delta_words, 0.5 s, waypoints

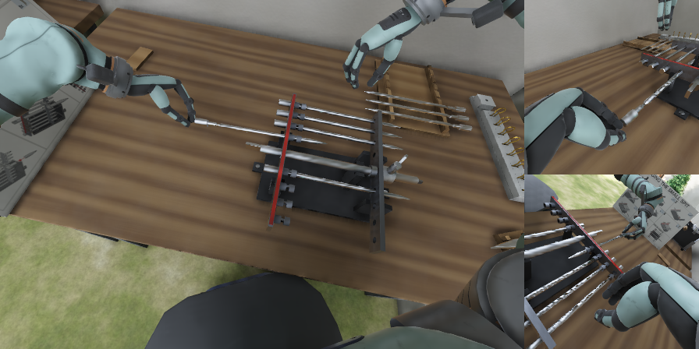R 217 268 348, 10 98 -17, -99 10 -1, 17, tips 13 25 104, 17 54 106, 4 54 106. L -127 343 297, 51 77 -39, -52 -8 -85, 2, tips 13 -32 105, 17 -45 105, 3 -47 105. Base. Camera 413, 6 89 45, 100 -7 0

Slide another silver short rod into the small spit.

R right 0 open 1t500500500i500500500m500500500 L right 40 near 8 tipaway 0 open 1t501500500i501498500m500501500 B500500500
